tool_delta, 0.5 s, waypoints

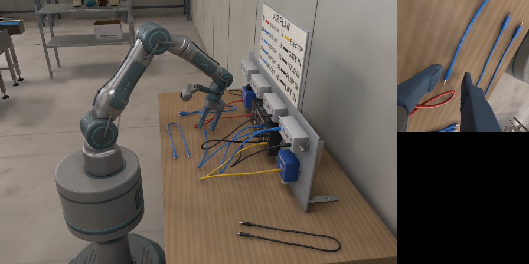R 3 814 1466, -38 92 -9, -90 -39 -21, 44. Base. Camera 1663, -1 50 87, 100 1 0

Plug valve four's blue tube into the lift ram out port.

R503479515501493515467 B500500500
